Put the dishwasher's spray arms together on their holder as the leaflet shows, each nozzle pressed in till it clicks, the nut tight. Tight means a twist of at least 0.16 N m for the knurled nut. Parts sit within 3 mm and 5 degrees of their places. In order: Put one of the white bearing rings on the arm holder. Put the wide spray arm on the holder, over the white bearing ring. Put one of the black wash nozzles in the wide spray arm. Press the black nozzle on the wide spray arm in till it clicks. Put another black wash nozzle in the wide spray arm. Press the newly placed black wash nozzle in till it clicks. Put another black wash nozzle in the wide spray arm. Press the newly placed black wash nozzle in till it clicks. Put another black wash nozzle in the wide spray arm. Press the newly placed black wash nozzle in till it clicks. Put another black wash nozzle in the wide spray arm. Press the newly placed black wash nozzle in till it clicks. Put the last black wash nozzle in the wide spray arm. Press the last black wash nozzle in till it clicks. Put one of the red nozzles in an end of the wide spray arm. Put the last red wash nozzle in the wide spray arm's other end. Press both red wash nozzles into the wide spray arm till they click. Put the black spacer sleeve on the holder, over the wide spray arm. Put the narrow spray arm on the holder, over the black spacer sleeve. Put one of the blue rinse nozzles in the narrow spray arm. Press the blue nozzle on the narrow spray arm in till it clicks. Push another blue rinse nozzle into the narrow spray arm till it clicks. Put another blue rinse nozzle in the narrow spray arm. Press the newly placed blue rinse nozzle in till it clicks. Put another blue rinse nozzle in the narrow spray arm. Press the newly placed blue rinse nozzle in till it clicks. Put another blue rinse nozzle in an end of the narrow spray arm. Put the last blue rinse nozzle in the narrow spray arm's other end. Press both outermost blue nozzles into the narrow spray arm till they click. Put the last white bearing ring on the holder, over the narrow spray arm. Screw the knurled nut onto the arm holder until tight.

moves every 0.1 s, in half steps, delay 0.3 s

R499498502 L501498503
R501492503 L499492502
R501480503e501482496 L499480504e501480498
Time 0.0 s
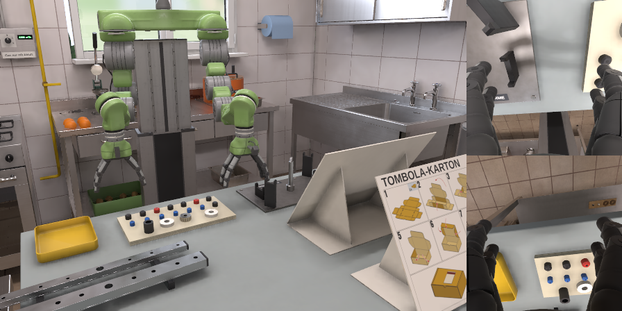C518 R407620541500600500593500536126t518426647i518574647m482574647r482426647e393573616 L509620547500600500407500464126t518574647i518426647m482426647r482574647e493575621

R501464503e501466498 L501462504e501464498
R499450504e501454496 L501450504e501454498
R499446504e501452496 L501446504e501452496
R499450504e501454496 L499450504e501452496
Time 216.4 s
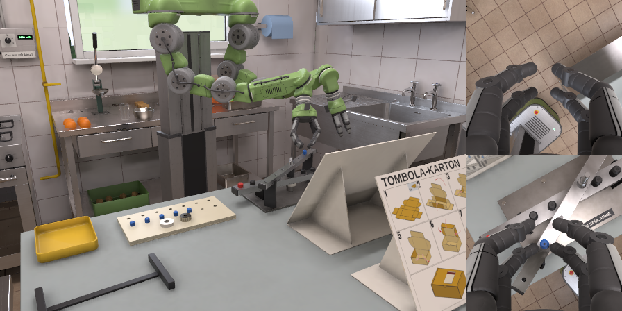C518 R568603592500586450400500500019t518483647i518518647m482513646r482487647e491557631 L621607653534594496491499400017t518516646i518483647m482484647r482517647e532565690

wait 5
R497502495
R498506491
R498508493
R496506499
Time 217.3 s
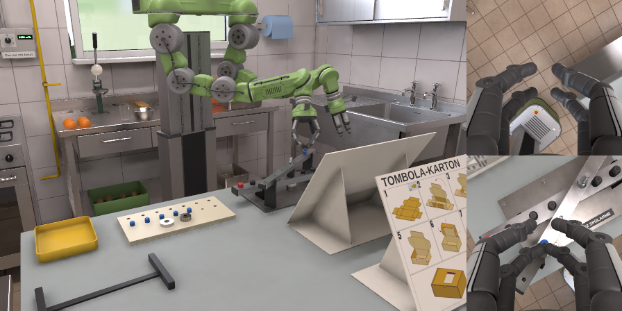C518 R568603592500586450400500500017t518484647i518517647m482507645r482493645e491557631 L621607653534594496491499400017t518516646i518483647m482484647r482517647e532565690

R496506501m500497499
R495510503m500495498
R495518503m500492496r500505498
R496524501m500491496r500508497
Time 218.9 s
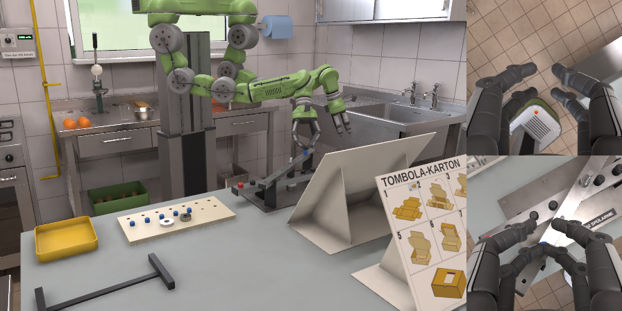C518 R568604591500587450400500500017t518484647i518517647m482504645r482493646e491558631 L621607653534594496491499400017t518516646i518483647m482484647r482517647e532565690

Rr500507496
Rr500509495
Rr500510495
Rr500504499
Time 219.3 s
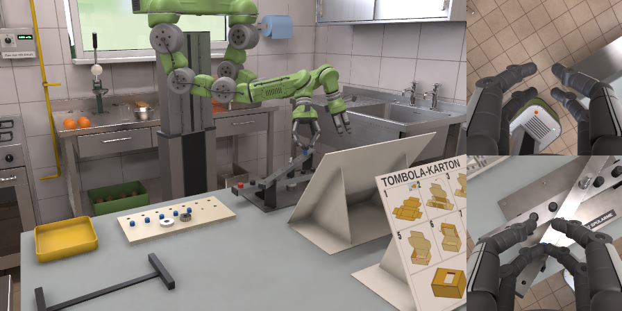C518 R568604591500587450400500500017t518484647i518517647m482506645r482493646e491558631 L621607653534594496491499400017t518516646i518483647m482484647r482517647e532565690

R496504499r500501500
R496506499
R494508498r500500501
R494512498r500499502
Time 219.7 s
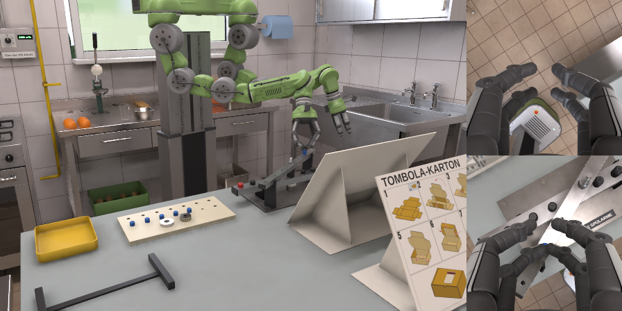C518 R568604591500586450400500500017t518484647i518517647m482508646r482496644e491558631 L621607653534594496491499400017t518516646i518483647m482484647r482517647e532565690

R494518498
R494520498
R494522498m500495498r500498503
R494516498
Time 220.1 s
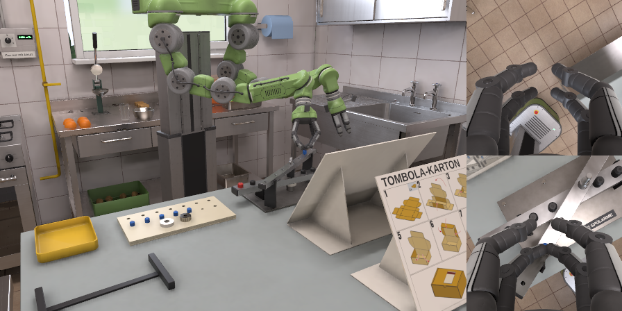C518 R568605591501586450400501500017t518484647i518517647m482509646r482496644e491558631 L620607653534594496491499400017t518516646i518483647m482484647r482517647e532565690

Rm500495499r500497504
Rr500496504
Rr500495504
Rm500495498r500493504
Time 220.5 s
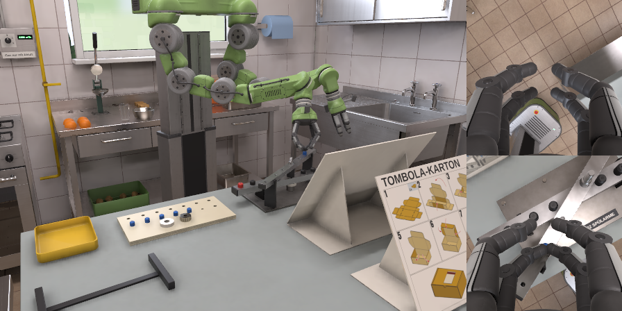C518 R568606591501587450400501500017t518484647i518517647m482509646r482497644e491558631 L620607653534594496491499400017t518516646i518483647m482484647r482517647e532565690

R492510498t500498500i500501500m500509500r500483503
R495492497t500493500i500507500m500515500r500474502
R502472486t500492500i500508500r500470502
R515452467r500479502
R514446446500502500500r500497500
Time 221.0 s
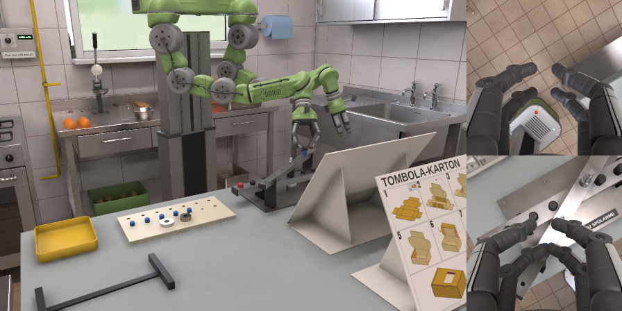C518 R567606591500587450400500500019t518482647i518517647m482512646r482494644e491558631 L620607653534594496491499400017t518516646i518483647m482484647r482517647e532565690

R502448424500504500500r500505500
R481456410500506500500r500507500
R459466406500506500500r500504500
R441480410498506499500
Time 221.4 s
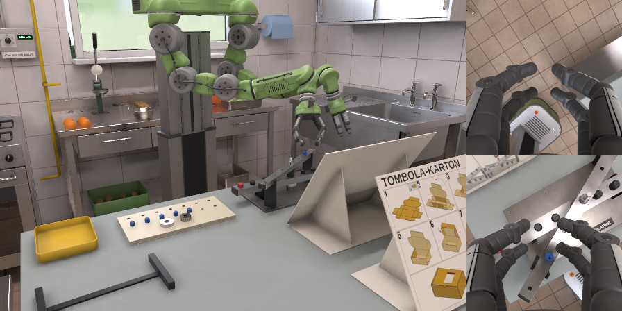C518 R570597582499587450400499501033t518475647i518524647m482524646r482470646e495552625 L621607653534594496491499400017t518516646i518483647m482484647r482517647e532565690

R430490415498506499500
R424496422498506499500
R418502428500506500500
R414508434500506500500
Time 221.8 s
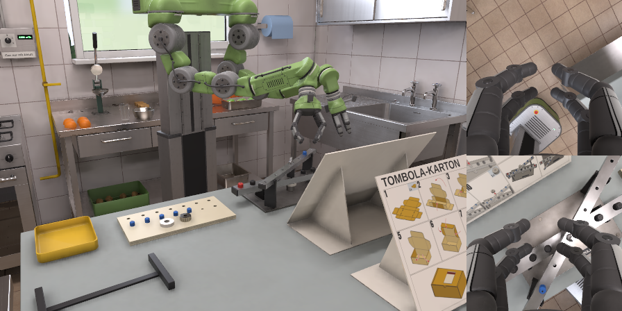C518 R563591565497587450400499505033t518475647i518525647m482524646r482475646e492551619 L621607653534594496491499400017t518516646i518483647m482484647r482517647e532565690

R411514437
R409518438499504502500
R405520444499506502500
R404522448
